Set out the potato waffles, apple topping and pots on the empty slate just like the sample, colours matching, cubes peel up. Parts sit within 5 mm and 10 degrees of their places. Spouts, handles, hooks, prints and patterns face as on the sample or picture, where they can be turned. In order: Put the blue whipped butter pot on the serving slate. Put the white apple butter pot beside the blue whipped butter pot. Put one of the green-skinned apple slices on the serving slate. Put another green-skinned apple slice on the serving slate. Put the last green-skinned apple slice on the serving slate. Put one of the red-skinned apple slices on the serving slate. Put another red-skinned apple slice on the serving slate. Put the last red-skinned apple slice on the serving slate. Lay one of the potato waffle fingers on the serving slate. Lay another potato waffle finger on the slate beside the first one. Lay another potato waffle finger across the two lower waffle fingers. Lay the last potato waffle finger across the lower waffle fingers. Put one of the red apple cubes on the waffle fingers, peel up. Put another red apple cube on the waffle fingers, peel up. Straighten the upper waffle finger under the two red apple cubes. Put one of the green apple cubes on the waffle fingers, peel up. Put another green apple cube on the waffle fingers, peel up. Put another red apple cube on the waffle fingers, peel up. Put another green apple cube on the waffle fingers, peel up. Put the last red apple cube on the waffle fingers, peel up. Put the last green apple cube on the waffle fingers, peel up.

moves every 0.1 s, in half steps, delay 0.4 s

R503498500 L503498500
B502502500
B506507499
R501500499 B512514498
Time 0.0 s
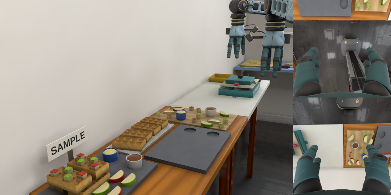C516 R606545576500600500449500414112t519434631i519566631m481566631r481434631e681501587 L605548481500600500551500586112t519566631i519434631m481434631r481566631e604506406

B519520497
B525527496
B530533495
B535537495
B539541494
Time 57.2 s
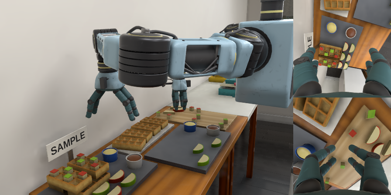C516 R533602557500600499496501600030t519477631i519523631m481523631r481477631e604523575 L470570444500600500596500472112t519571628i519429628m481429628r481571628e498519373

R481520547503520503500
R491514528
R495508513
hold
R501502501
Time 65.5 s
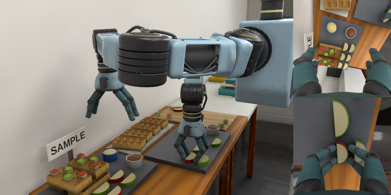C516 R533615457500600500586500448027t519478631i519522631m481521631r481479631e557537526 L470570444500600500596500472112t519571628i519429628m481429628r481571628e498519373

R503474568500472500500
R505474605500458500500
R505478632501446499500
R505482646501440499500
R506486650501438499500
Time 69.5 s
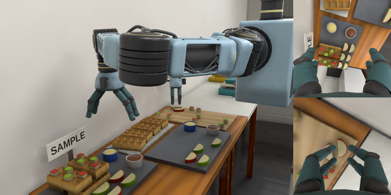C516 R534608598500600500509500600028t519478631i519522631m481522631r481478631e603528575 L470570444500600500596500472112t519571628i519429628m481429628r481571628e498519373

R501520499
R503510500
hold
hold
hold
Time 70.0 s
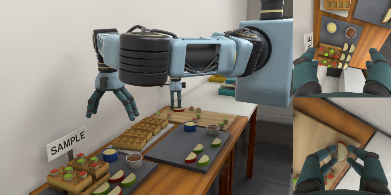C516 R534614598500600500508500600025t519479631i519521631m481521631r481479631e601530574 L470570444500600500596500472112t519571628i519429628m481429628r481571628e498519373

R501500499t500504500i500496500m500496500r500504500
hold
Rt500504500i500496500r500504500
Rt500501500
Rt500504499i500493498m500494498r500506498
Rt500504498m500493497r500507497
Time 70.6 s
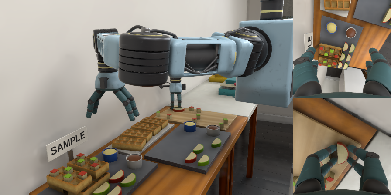C516 R534616598500600500508500600023t519481631i519520631m481520631r481480631e601531574 L470570444500600500596500472112t519571628i519429628m481429628r481571628e498519373

Rt500506498i500492497m500492497r500508497
R503494497r500507498
R503490497m500493498
R503486500
R503482500
R503480497
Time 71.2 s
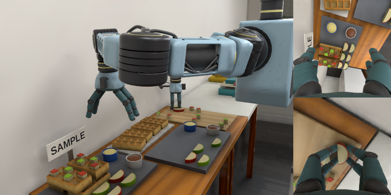C516 R534616598500600500508500600018t519483630i519518631m481518630r481483630e601531574 L470570444500600500596500472112t519571628i519429628m481429628r481571628e498519373

R503476492500504500500
R507468469500516500500
R511460441500532500500
R516458406500550500500
R520462378500564500500e532466508 Le499500501
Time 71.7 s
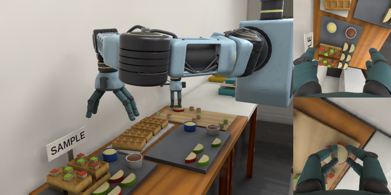C516 R534613598500600500508500600018t519483630i519518631m481518630r481483630e602530574 L470570444500600500596500472112t519571628i519429628m481429628r481571628e498519373

R522470359499574499500e523468504
R525478351499578499500
R525486348499580499500
R525490348497582500500
R525494348497582500500
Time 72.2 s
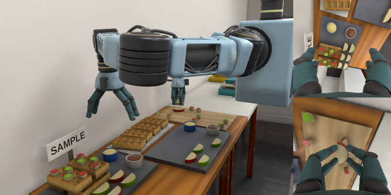C516 R537605581499600501538500592018t519483630i519518630m481518630r481483630e609524576 L470570444500600500596500472112t519571628i519429628m481429628r481571628e498519373

R527498347497582500500
R527500347499580499500
R525504348499580499500
R524506347497580500500
R525510348497582500500
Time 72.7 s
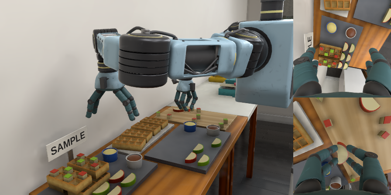C516 R542602549500600501584500555018t519483630i519518630m481518630r481483630e609521576 L470570444500600500596500472112t519571628i519429628m481429628r481571628e498519373

R525512351499580501500
R525516357499576501500e405526451
R523520369497570500500e410532445 Le497496503
R521524388497560500500e425536446
R516524414497546500500e445538453
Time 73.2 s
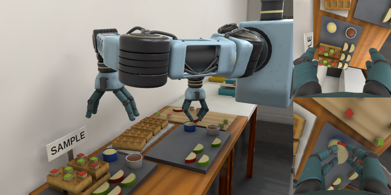C516 R547604517500600501600500498018t519483630i519518630m481518630r481483630e596523572 L470570444500600500596500472112t519571628i519429628m481429628r481571628e498519373

R512524442499532501500
R508518468499518501500
R505512485
hold
hold
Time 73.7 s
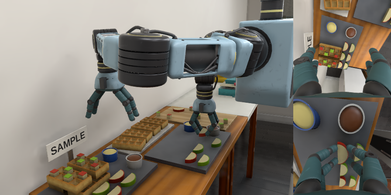C516 R551608492500600501589500454018t519483630i519518630m481518630r481483630e578530561 L470570444500600500596500472112t519571628i519429628m481429628r481571628e498519373

R503502500
hold
hold
hold
hold
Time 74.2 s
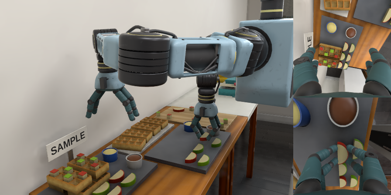C516 R551610489500600500586500450018t519483630i519518630m481518630r481483630e575533558 L470570444500600500596500472112t519571628i519429628m481429628r481571628e498519373

hold
R503498503
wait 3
R504506502
R506512503500498500500
R506518503
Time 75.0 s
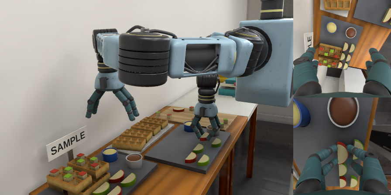C516 R551611489500600500586500450018t519483630i519518630m481518630r481483630e575533558 L470570444500600500596500472112t519571628i519429628m481429628r481571628e498519373

R503518503500498500500
R503516500500498500500
R503512500
hold
hold
hold
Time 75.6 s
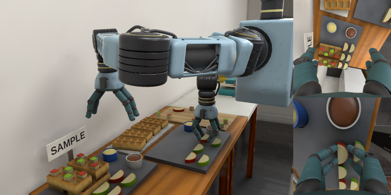C516 R552613490500600500587500450018t519483630i519518630m481518630r481483630e576534558 L470570444500600500596500472112t519571628i519429628m481429628r481571628e498519373

hold
Rt500502499i500496499m500496499r500504499
Rt500499500i500499500m500499500r500499500
R503500500t500498500i500502500m500502500r500498500
Rt500497500i500503500m500503500r500497500
Rt500498500
hold
R503498500t500499500i500501500r500499500
R503494500t500498500i500501500m500501500r500499500
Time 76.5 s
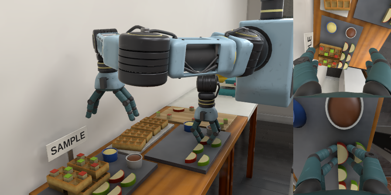C516 R552615490500600500587500451021t519482631i519518631m481518631r481481631e576535558 L470570444500600500596500472112t519571628i519429628m481429628r481571628e498519373

R501488501i500501500
R501484501r500499500
R501482501i500501500
R504480502m500501500
R502474514500504500500
R499466537500512500500
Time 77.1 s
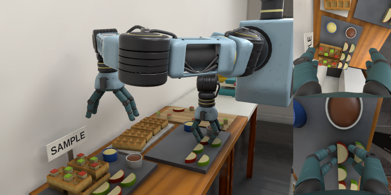C516 R552614490500600500587500451027t519478631i519521631m481521631r481479631e576535558 L470570444500600500596500472112t519571628i519429628m481429628r481571628e498519373

R492462568500520500500
R488464596500530500500
R486472617500536500500
R486480628500540500500
R484486632500540500500
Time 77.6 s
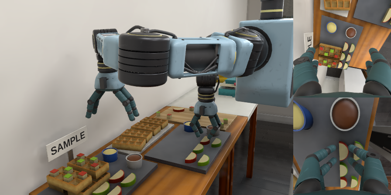C516 R551609492500600500586500449028t519478631i519522631m481522631r481478631e578532561 L470570444500600500596500472112t519571628i519429628m481429628r481571628e498519373

R484490632501540501500e578480531
R484494632503540500500
R484496632503542500500
R483500634501542499500
R485504634500542500500
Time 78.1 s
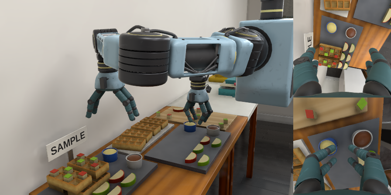C516 R548603516500600499570499429028t519478631i519522631m481522631r481478631e596527572 L470570444500600500596500472112t519571628i519429628m481429628r481571628e498519373

R485506634501542501500
R484506632503540500500
R483508631503540500500
R483510628503540500500
R486514620501538501500
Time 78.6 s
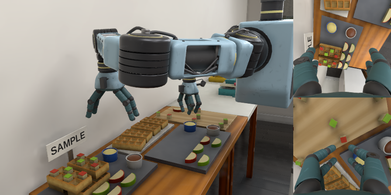C516 R543603545501600499545499411028t519478631i519522631m481522631r481478631e609525576 L470570444500600500596500472112t519571628i519429628m481429628r481571628e498519373

R488516607501534501500
R488516587501528501500
R492514565503520500500e475504496
R494512541503512500500
R498510521503506500500
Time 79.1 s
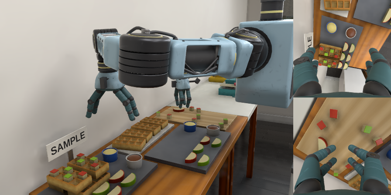C516 R539605573501600499516499401028t519478631i519522631m481522631r481478631e612526577 L470570444500600500596500472112t519571628i519429628m481429628r481571628e498519373

R500506508
hold
hold
hold
hold
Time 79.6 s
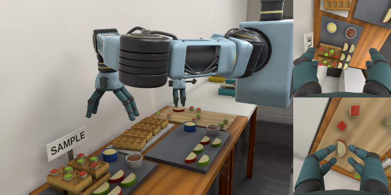C516 R537608587500600499502499400028t519478631i519522631m481522631r481478631e609528576 L470570444500600500596500472112t519571628i519429628m481429628r481571628e498519373

hold
R500498497
hold
R500498497
hold
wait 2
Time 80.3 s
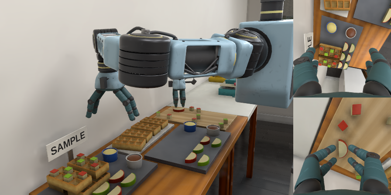C516 R537609587500600500502500400028t519478631i519522631m481522631r481478631e609528576 L470570444500600500596500472112t519571628i519429628m481429628r481571628e498519373

R503508497t500499500i500501500m500501500r500499500
R503518497501502501500
R501528499
R501532499
R501528499
R503520500
R503512500
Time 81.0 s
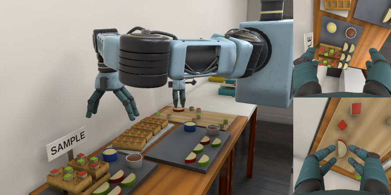C516 R537610587500600500501500400029t519477631i519523631m481523631r481477631e608528576 L470570444500600500596500472112t519571628i519429628m481429628r481571628e498519373

hold
hold
hold
Rt500504500i500495500m500496500r500504500
hold
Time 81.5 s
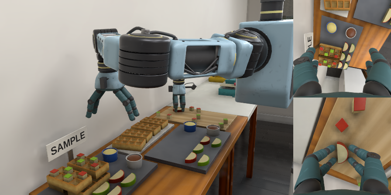C516 R537615587500600500501500400030t519477631i519523631m481523631r481477631e607531576 L470570444500600500596500472112t519571628i519429628m481429628r481571628e498519373

Rt500504500r500504500
Rt500504500i500496500m500496500r500504500
Rt500500501i500499500m500499500r500501500
Rt500503499i500494498m500495498r500505498
Rt500504498i500492497m500493497r500507497
R501494499t500506498i500491497m500492498r500508498
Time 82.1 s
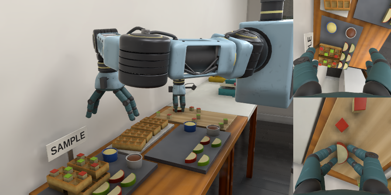C516 R537616587500600501501501400021t519481631i519519631m481519631r481481631e607531576 L470570444500600500596500472112t519571628i519429628m481429628r481571628e498519373

R502486493499498501500
R505472473499494501500
R507462449500488500500
R511460418500480500500
R515462393500474500500
R517468377499470499500
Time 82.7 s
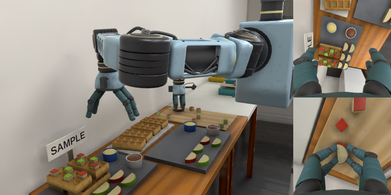C516 R537615587500600500501500400018t519482630i519517630m481517630r481483630e607530576 L470570444500600500596500472112t519571628i519429628m481429628r481571628e498519373

R517474369499468499500
R516480368499466499500
R517484366499466499500e477492496
R517488366497466500500e468490495
R517490366497466500500
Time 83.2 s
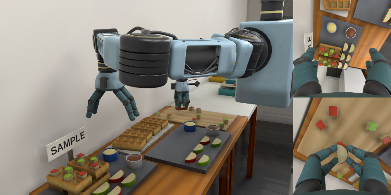C516 R539607570499600501516501401018t519483630i519517630m481517631r481483631e612527577 L470570444500600500596500472112t519571628i519429628m481429628r481571628e498519373

R517494366497466500500
R519494365499466499500
R519496365499468499500
R517498366499468499500
R517500366497466500500
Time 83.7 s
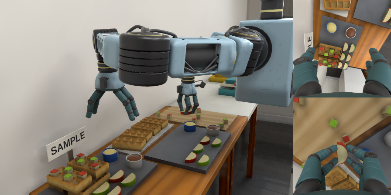C516 R542604541499600500540501408018t519483630i519517630m481517631r481483631e607525576 L470570444500600500596500472112t519571628i519429628m481429628r481571628e498519373

R517500366499466501500
R517502366499466501500e406510440
R519506368499468501500
R519510370497468500500
R517512375497468500500
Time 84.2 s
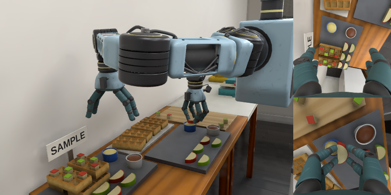C516 R546603512500600500561500421018t519483630i519517630m481517631r481483631e591527570 L470570444500600500596500472112t519571628i519429628m481429628r481571628e498519373

R517514386497472500500
R515518401499476501500
R511520427500482500500
R507520449500486500500
R507516472
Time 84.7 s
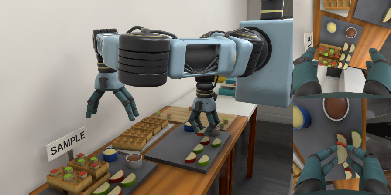C516 R549605484500600500578500438018t519483630i519517630m481517631r481483631e571530555 L470570444500600500596500472112t519571628i519429628m481429628r481571628e498519373

R505512487
hold
R503502500499500501500
hold
hold
